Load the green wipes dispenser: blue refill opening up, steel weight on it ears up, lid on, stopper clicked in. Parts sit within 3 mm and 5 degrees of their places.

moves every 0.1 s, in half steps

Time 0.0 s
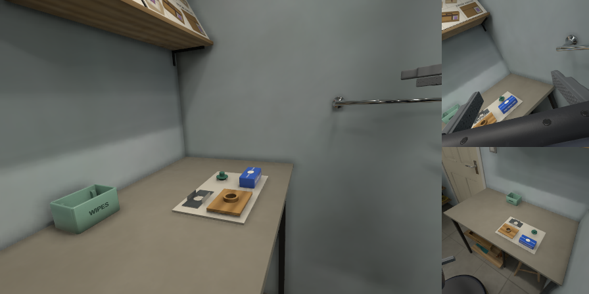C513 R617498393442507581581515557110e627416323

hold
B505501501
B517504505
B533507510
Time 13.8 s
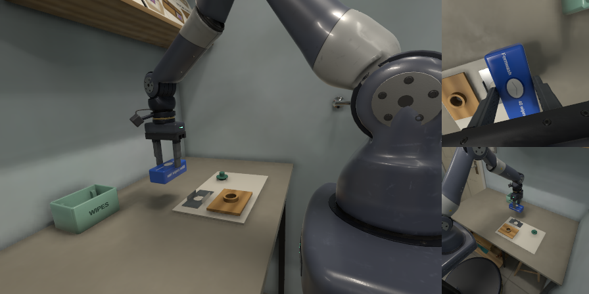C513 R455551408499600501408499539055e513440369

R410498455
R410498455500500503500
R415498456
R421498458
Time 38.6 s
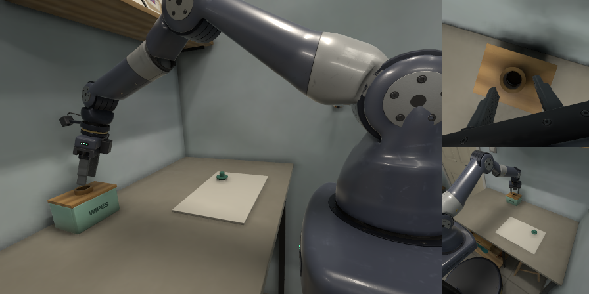C513 R404553397468595494482500598056e492461366

R584492549500522503488
R594502556500528503500
R595504558500532503500
R594508556499532504500
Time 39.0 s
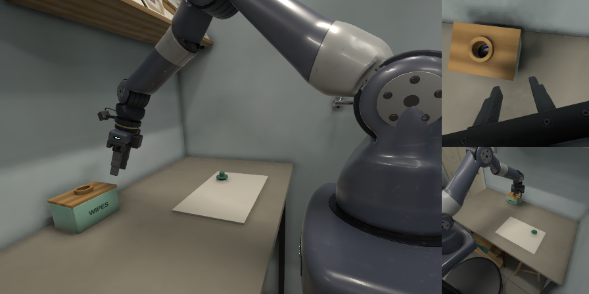C513 R423553408465594501501499600044e503450370

R595510558500530503500
R595514558500524500500
R593516553500516500500
R592520552
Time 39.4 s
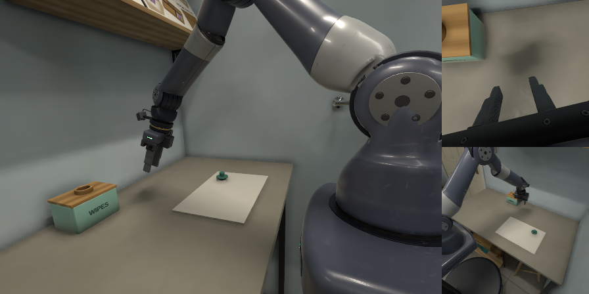C513 R443556421465593507519500598044e512445375

R593520553
R595520555500500500500
R592520552
R592522552
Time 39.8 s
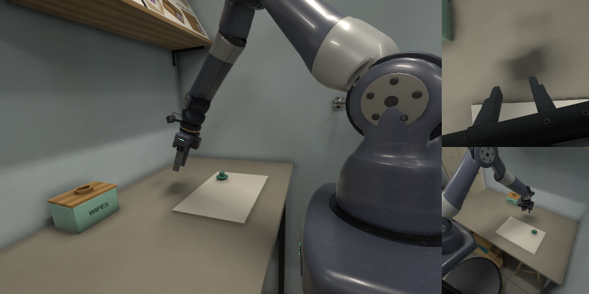C513 R463560432464593507520500598044e521444383

R593522553
R593520553
R592520552
R590520551
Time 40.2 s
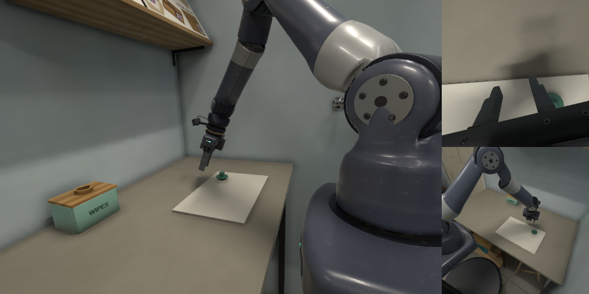C513 R480565443464593507520500598044e530446391

R584520549
R565514538
R544508526
R524504512
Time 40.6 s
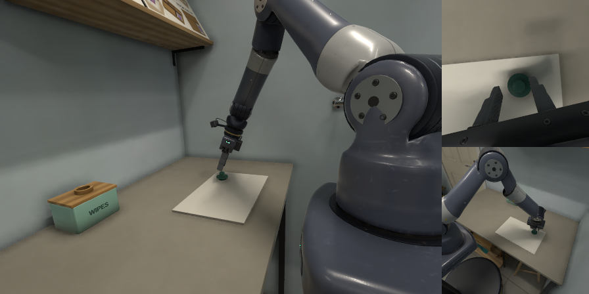C513 R497569453464593507520500598044e538449397

hold
hold
hold
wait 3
R500498497
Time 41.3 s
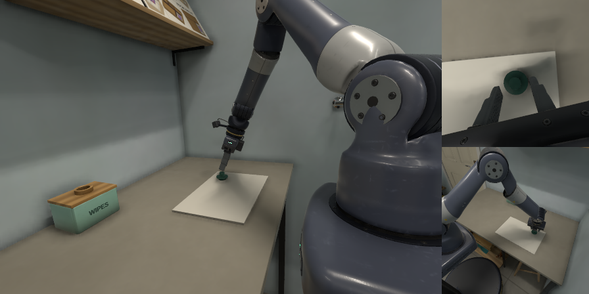C513 R498569453465593507520500598044e538449398

hold
hold
hold
R496508499
R490518500
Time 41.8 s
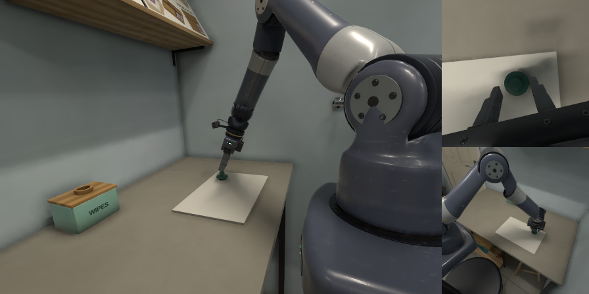C513 R498570453465593507520500598044e538449398

R491526498
R496528499
R498520499
R500514500
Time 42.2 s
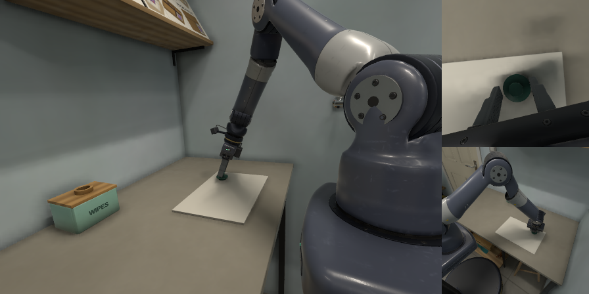C513 R496576453465593507520500598044e536453400

hold
hold
R501498498500500500460
R501498498500500500460
